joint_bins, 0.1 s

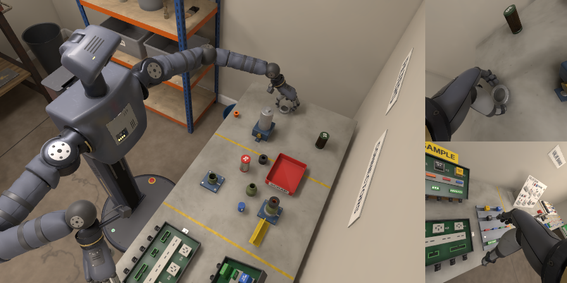R joints 68 89 -49 135 -114 99 -100, 402 -401 237, 0 0 -100, 77 -64 0, 96, tips 15 -12 123, 21 106 124, 4 106 125, -13 107 122, -28 104 102. L joints 40 71 -43 61 82 -46 -7, 553 640 27, -1 0 -100, -98 -19 1, 57, tips 15 -12 125, 23 -84 125, 6 -84 125, -10 -40 65, -21 -39 59. Torso joints 730. Base. Camera 738 -434 1141, -29 51 -81, 87 50 0

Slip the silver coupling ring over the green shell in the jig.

128 128 128 128 128 128 128 255 128 128 128 128 128 128 128 128 128 128 128 128 128 128 128 128 127 128 127 128 128 127 131 128 126 128 128 130 128 128 130 128 128 128 128 128 128 128 128 128 128 128
